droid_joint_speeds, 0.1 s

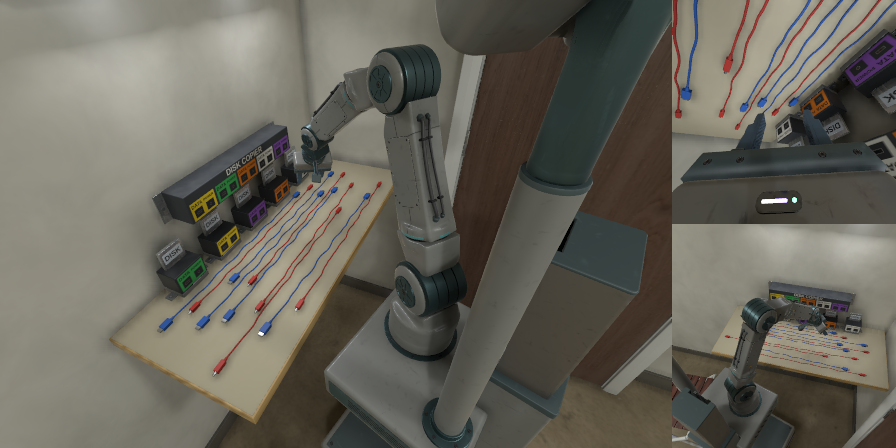R joints 26 16 9 113 -17 22 34, 577 -185 144, 46 -22 -86, 58 81 10, 54. Torso joints 471. Base. Camera -93 442 676, 52 -58 -62, -77 -64 -4

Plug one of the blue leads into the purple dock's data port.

[-0.52, 0.51, -0.56, -0.49, -0.25, 0.08, 0.94, 0.58, 0.000, 0.000, 0.000, 0.00]
